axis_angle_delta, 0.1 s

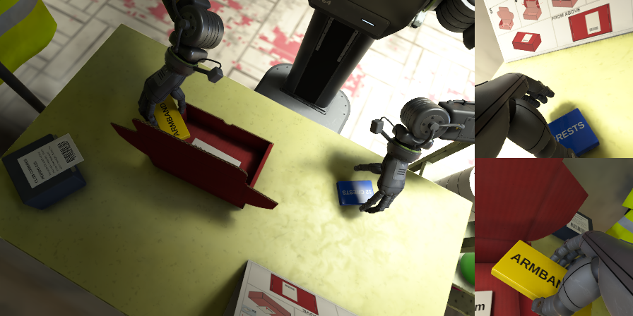R 566 -222 115, 17 16 -97, 85 -52 6, 50, tips 12 9 105, 18 71 105, 4 71 105, -10 71 102, -23 70 92. L 459 233 57, 17 -26 -95, -84 -54 0, 81, tips 13 9 103, 18 -87 105, 3 -88 105, -11 -88 102, -24 -87 86. Base. Camera 786 29 730, -33 -11 -94, -51 86 8

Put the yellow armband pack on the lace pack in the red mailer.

right position: -0.2 6.8 -0.5; rotation: 0.05 0.12 0.99 12.2; gripper: 3.5; thumb: -0.1 1.6 -0.2; index: 0.0 -0.9 0.0; middle: 0.0 -0.4 0.0; ring: 0.0 -0.1 0.0; little: 0.1 -0.2 0.0
left position: 0.0 0.0 0.0; thumb: 0.0 0.0 0.0; index: 0.0 -0.1 0.0; middle: 0.0 0.0 0.0; ring: 0.0 0.0 0.0; little: 0.0 0.0 0.0
base: 0.0 0.0 0.0
